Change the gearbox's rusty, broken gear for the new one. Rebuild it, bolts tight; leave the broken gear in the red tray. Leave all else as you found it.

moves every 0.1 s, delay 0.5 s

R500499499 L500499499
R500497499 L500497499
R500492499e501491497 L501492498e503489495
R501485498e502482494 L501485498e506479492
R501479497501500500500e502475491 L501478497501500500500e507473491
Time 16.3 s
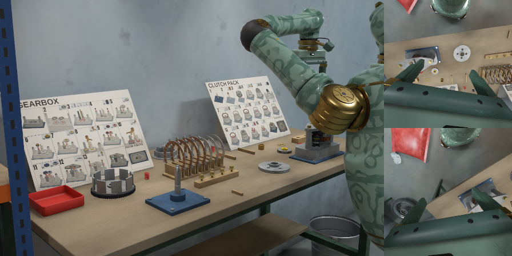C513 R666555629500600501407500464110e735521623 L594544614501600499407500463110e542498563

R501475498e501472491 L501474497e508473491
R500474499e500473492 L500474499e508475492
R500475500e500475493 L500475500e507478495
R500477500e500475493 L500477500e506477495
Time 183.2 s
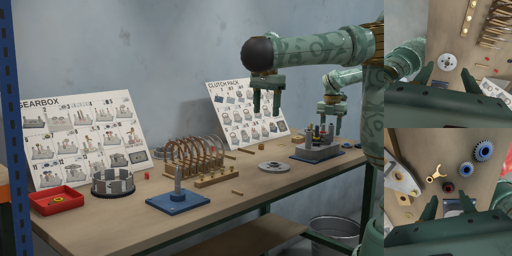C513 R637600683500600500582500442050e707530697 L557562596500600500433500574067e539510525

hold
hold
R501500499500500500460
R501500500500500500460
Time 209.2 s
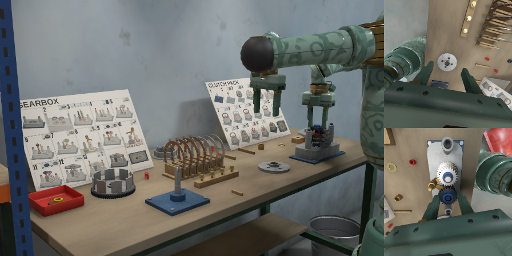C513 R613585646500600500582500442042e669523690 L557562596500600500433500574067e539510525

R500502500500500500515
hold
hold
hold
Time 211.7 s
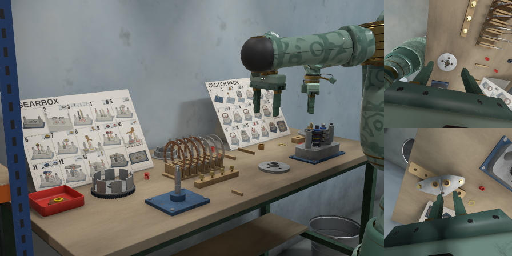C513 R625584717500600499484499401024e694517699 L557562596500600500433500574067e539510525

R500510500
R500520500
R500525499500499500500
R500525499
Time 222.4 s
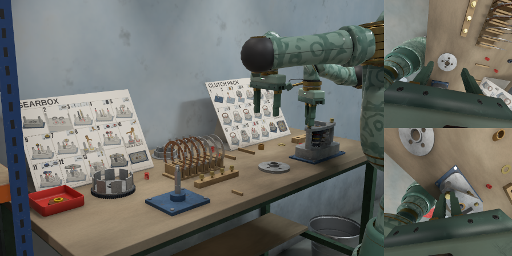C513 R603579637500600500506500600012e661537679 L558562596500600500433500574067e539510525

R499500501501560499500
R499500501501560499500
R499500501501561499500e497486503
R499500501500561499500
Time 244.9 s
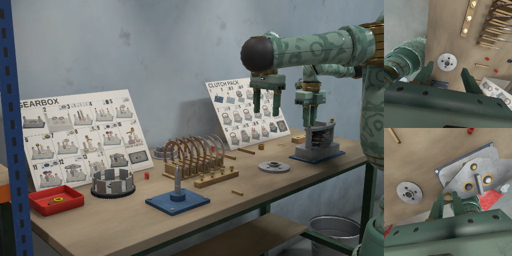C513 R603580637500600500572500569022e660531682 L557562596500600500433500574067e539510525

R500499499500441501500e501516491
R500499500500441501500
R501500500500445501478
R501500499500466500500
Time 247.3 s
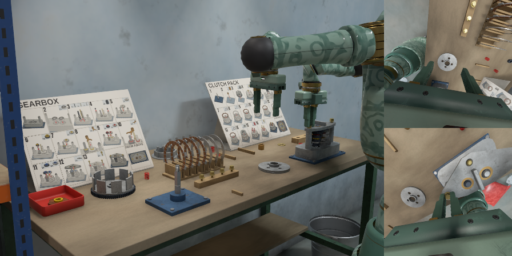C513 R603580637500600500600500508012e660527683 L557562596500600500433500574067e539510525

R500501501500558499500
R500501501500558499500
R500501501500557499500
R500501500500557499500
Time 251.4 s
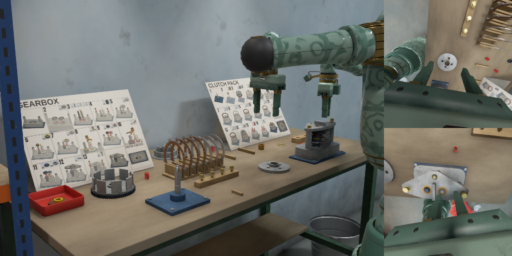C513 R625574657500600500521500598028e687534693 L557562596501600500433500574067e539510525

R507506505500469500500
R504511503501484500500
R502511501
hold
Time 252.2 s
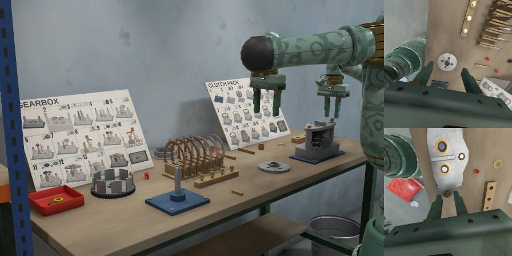C513 R631578663500600500423500563028e697545689 L557562596500600500433500574067e539510525

hold
hold
R500499501500525500500
R500499501500549500500e501489507
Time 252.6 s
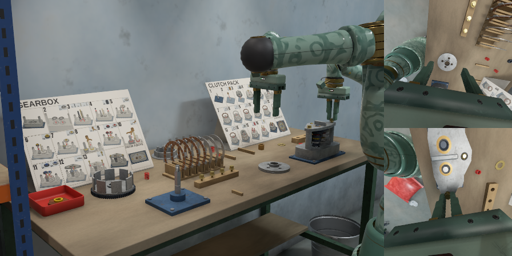C513 R632579663500600500423500563012e697546688 L557562596500600500433500574067e539510525

R499499501501559500500
R499499501501560499500
R499500501500560499500e499486507
R499500501500560500500
R499500501501560500500
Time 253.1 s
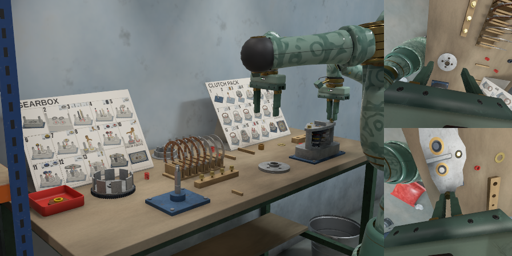C513 R632579663500600499448500586012e697544690 L558562596500600500433500574067e539510525

R499500501501560499500
R499500501500560499500e499489505
R500500501500560500500
R500500501501560500500
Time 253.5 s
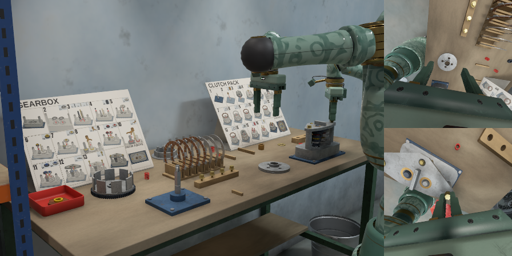C513 R632579663500600500543500590012e697538693 L558562596500600500433500574067e539510525

R500500501501560499500
R500500501500560499500e498489504
R500500501500560499500
R500500501500560499500
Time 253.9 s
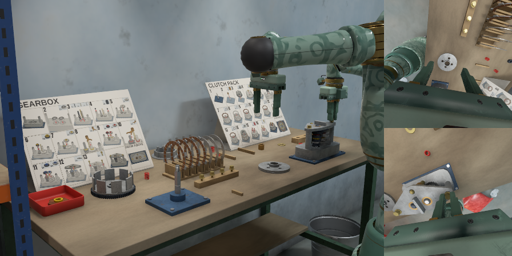C513 R632579662499600500597501525012e696532695 L557562596500600500433500574067e539510525

R501500501500560499500
R501500501500560499500e498492501
R501500500500560498500
R501500500500560499500
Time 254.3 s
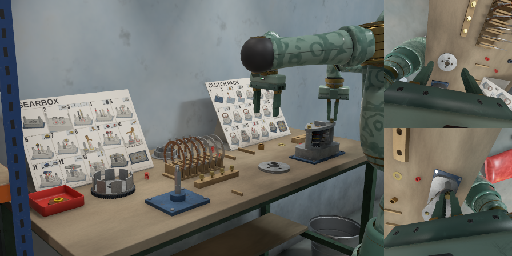C513 R631579663500600500582500442012e696527697 L557562596500600500433500574067e539510525

R501500500500560499500
R501500500500559499500
R501500499500559499500
R501500499500559499500e500493502
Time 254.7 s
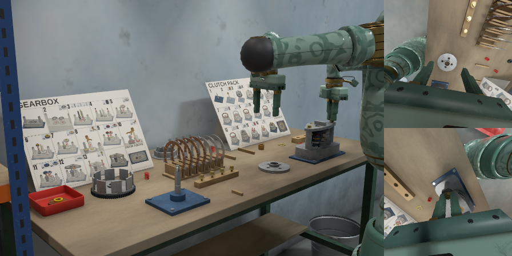C513 R631579663500600500518500402012e695523698 L557562596500600500433500574067e539510525

R501500499500555499500
R501500499499535500500
R501500499499513500500
hold
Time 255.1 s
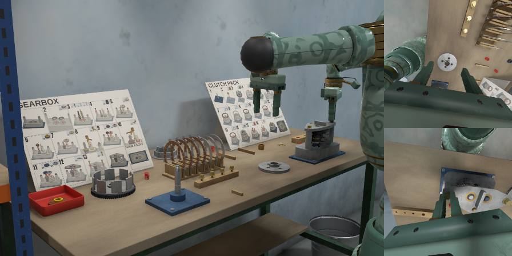C513 R631579663500600500436500423012e694518699 L557562596500600500433500574067e539510525

R501500499500500500500
hold
hold
R501500499500500500510
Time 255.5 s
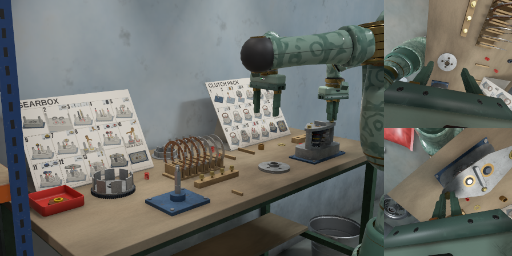C513 R632579663500600500406500466012e694516700 L557562596500600500433500574067e539510525

hold
R500500499
hold
R500500500500496500500
R500499500500476500500
R500499500500454500500
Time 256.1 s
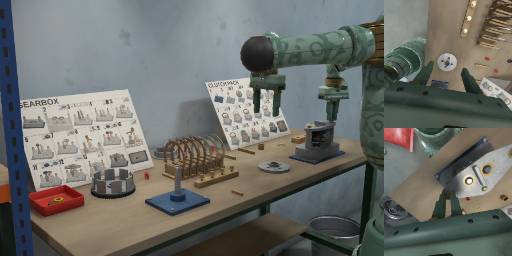C513 R632579663500600500406500467022e694516700 L557562596500600500433500574067e539510525

R500500500500443500500
R501500500500441501500
R501499500500441501500e503512498
R501500500500441501500
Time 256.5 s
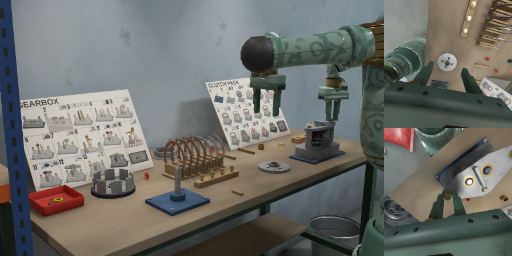C513 R632579663500600500411500454022e694517699 L557562596500600500433500574067e539510525

R500500500500441500500
R500500500500441500500
R500499500500441501500
R501500500500441501500e502513496
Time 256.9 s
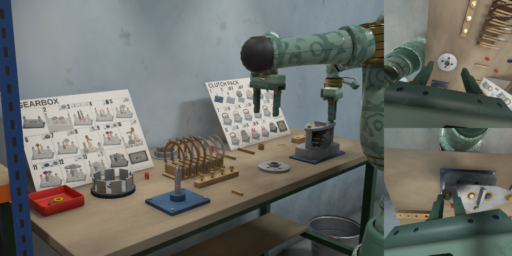C513 R632579663500600500477500403022e695521699 L557562596500600500433500574067e539510525

R501500500500441501500
R500500499500441501500
R500499500501441501500
R500499500501441501500e501513495
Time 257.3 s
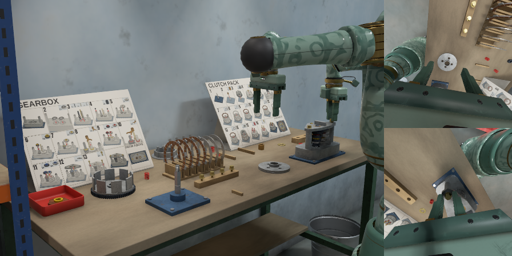C513 R632579663501600500551499414022e695525698 L557562596500600500433500574067e539510525

R500500500500441501500
R501500500500441500500
R501500500500441500500
R500499500500441501500e501514494
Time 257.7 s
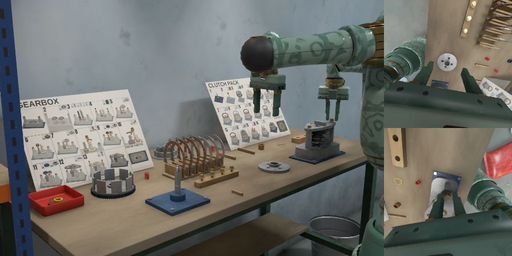C513 R632579663500600500599500483022e696529696 L557562596500600500433500574067e539510525

R500500500500441501500
R501500499500441501500
R500500499500441500500e500514493
R500500500500441500500
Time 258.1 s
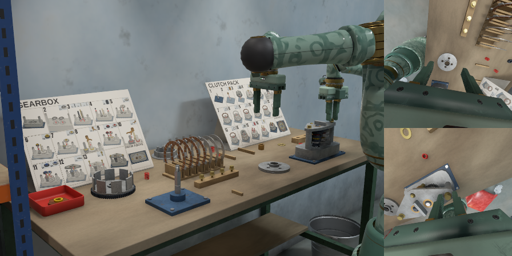C513 R632579663500600500576500565022e696534694 L557562596500600500433500574067e539510525

R500500500500441501500
R501500500500445501478
R501500500500465500500e499510494
hold
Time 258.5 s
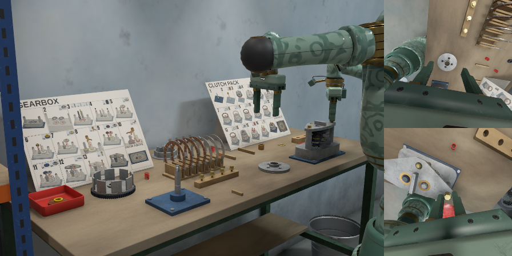C513 R632579663500600500488500599022e697540692 L557562596500600500433500574067e539510525

hold
R500499500500504500500
R500499500500524500500
R500500500500547500500
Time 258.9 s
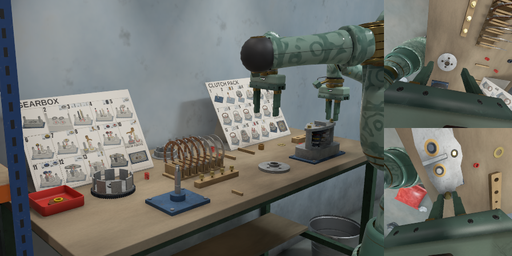C513 R632579663500600500427500568012e697545689 L557562596500600500433500574067e539510525

R500500500500557500500
R500500500501559499500e500487507
R500500500500559499500
R500500501500559499500
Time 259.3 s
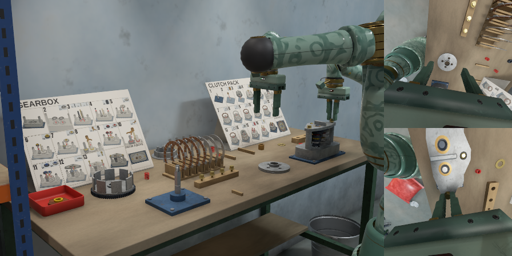C513 R632579663500600500433500575012e697545689 L557562596500600500433500574067e539510525

R500500501500559499500
R500500501501559499500e498489505
R500500501501559499500
R500500501501559499500
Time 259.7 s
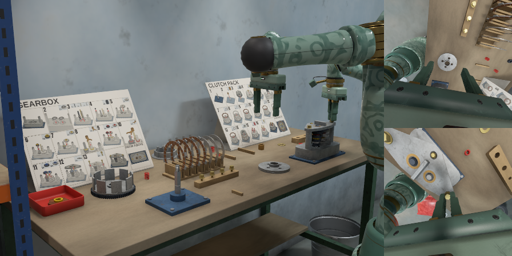C513 R632579663500600500502500600012e697539692 L557562596500600500433500574067e539510525

R500500502500560499500
R500500502500560499500e499490504
R500500502501559499500
R501500502501559499500
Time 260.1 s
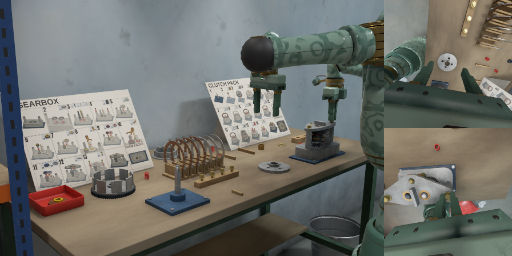C513 R632579662500600500578500563012e697534695 L557562596500600500433500574067e539510525

R501500502501559499500
R501500502500559499500
R501500501500559499500e498491502
R501500501500559498500
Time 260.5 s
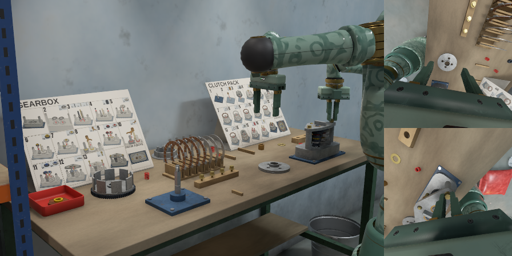C513 R631579662500600500598500480012e696529697 L557562596500600500433500574067e539510525

R502500501500559498500
R502500501500559499500
R502500500500559499500
R502500500500559499500e498492501
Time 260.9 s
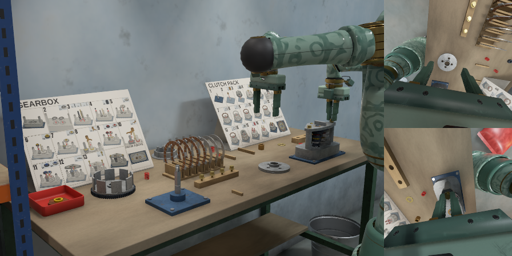C513 R631579663499600500548500412012e695524698 L557562596500600500433500574067e539510525

R501501500500559499500
R501501500500555499500
R501501500500535499500
R501501500499513499500
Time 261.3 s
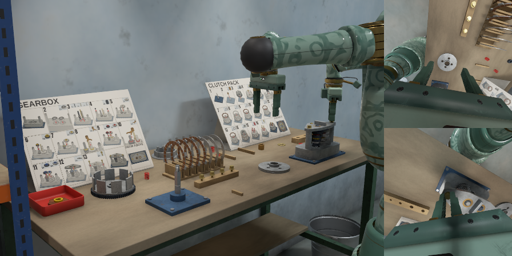C513 R631579663499600500464500407012e695519699 L557562596500600500433500574067e539510525

hold
hold
R501500499500500500510
hold
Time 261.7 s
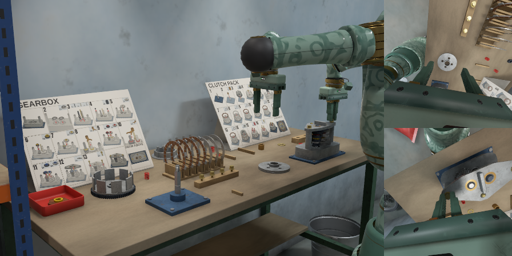C513 R631580663499600500406500465012e694516700 L557562596500600500433500574067e539510525

hold
R500500500
R500500500500486500500
R500500500500463500500
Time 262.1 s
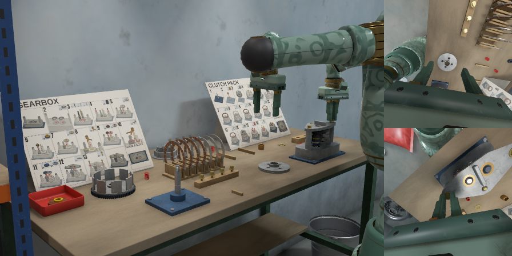C513 R632580663500600500406500467022e694516700 L557562596500600500433500574067e539510525

R501500500500447501500e502511498
R501499500500442501500
R501499500500441501500
R500499500500441501500
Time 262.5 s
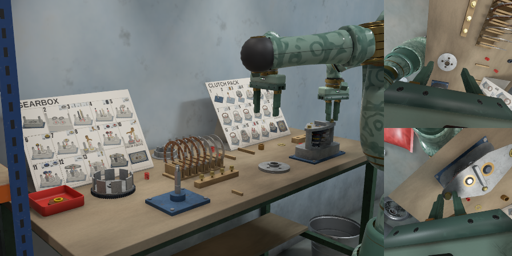C513 R632580663500600499408500460022e694516699 L557562596500600500433500574067e539510525

R500500499501441501500e500512497
R500500499501441501500
R500500500500441500500
R500500500500441500500
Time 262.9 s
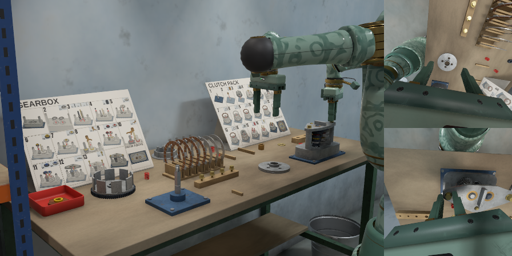C513 R632580663500600499477499403022e695520699 L557562596500600500433500574067e539510525

R500500500500441501500e502512496
R501500499500441501500
R501499500500441501500
R500499500501441501500
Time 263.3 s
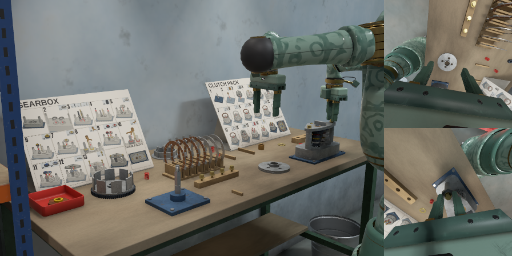C513 R632580663500600500551500414022e695525698 L557562596500600500433500574067e539510525

R500500500501441501500e501513496
R500500500500441500500
R501500500500441500500
R501499499500441501500e502513494
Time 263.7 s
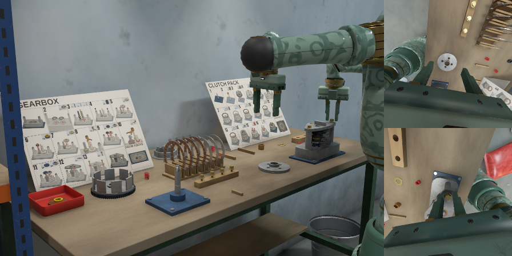C513 R632580663500600500599500484022e696529696 L557562596500600500433500574067e539510525

R500499499500441501500
R500500500500441501500
R500500500500441501500e501514493
R501500500500441500500
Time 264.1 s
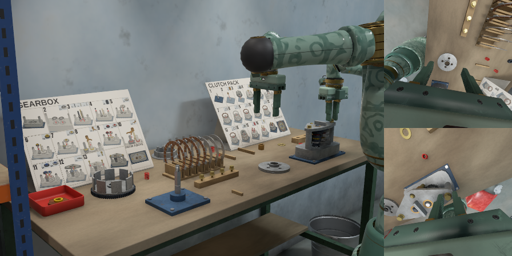C513 R632580663500600500576500565022e696534695 L557562596500600500433500574067e539510525

R501500499500441500500
R500500500500441501500e500515491
R500500500500454501478
R501500500500478500500
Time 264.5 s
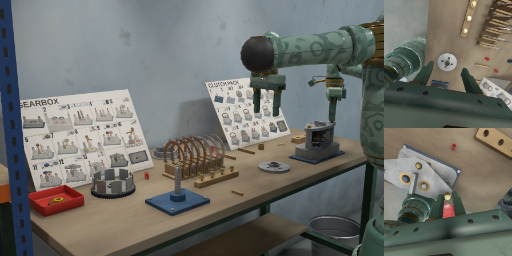C513 R632579663500600500488500599022e697539692 L557562596500600500433500574067e539510525

hold
hold
R500500500500513500500
R500500500500536500500
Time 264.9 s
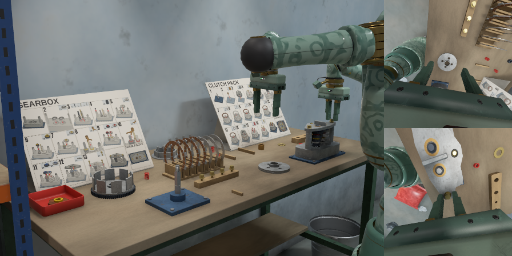C513 R632579663499600500425500566012e697545689 L557562596500600500433500574067e539510525

R500500500501553499500e500489507
R500500500501558499500
R500500500500559499500
R500500501500559500500
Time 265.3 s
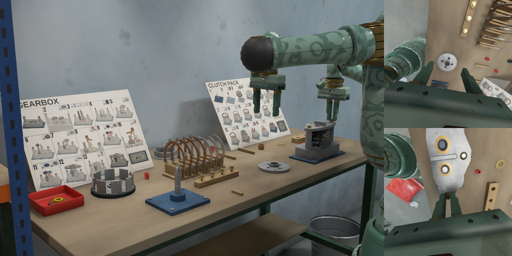C513 R632579663500600499429500570012e697544689 L557562596500600500433500574067e539510525

R500500501500559499500e500489506
R500500501501559499500
R500500501501559499500
R500500501501559499500
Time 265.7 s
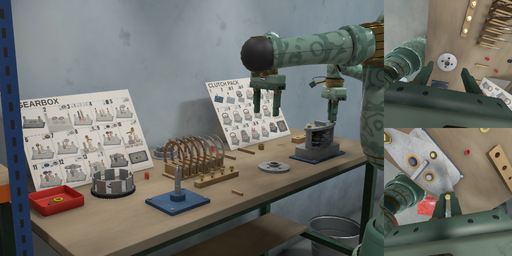C513 R632579663500600500513500599012e697539692 L558562596500600500433500574067e539510525

R500500501500560499500e499490504
R500500502500560499500
R500500502501559499500
R501500502501559499500
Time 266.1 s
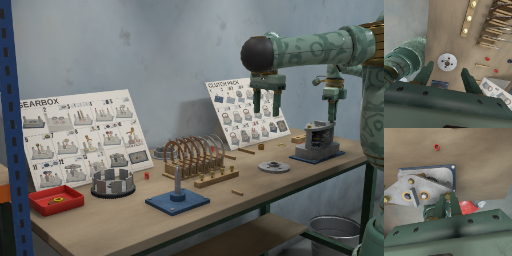C513 R632580662500600500578500563012e697534695 L557562596500600500433500574067e539510525

R501500502501559499500e499491503
R501500502500559499500
R501500501500559499500
R501501501500559499500
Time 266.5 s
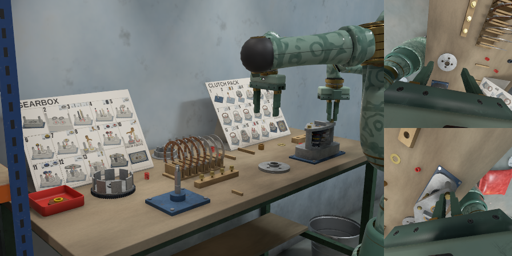C513 R631580662500600500598500481012e696529697 L557562596500600500433500574067e539510525

R501501501500559498500
R501501501500559498500
R501501501500559499500e498492501
R501501501500559499500
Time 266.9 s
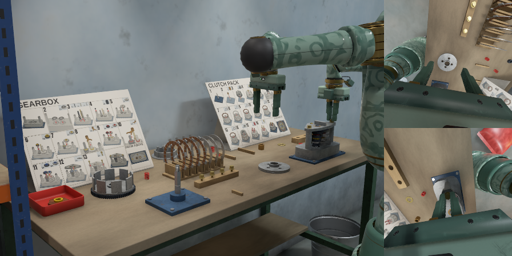C513 R631580663499600500548500412012e696525698 L557562596500600500433500574067e539510525

R501501500500559499500
R501501500500559499500
R501501500500546499500
R501501500500523499500
